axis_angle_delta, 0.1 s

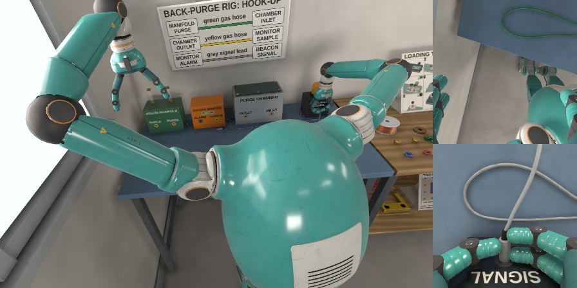R 495 -495 45, 4 -2 -100, 22 97 -1, 6, tips 0 -13 129, 12 10 129, -12 11 130. L 281 338 426, 0 0 -100, 0 -100 0, 126, tips 0 75 145, 12 -74 147, -12 -74 147. Base. Camera -389 262 723, 77 -15 -62, -28 -96 -10

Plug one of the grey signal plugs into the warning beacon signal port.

right position: -0.3 0.1 0.1; rotation: -0.60 0.76 0.26 0.1; gripper: 3.1; thumb: 0.0 -1.3 0.2; index: 0.0 1.4 0.1; middle: 0.0 1.2 0.1
left position: -0.1 0.0 0.0
base: 0.0 0.0 0.0
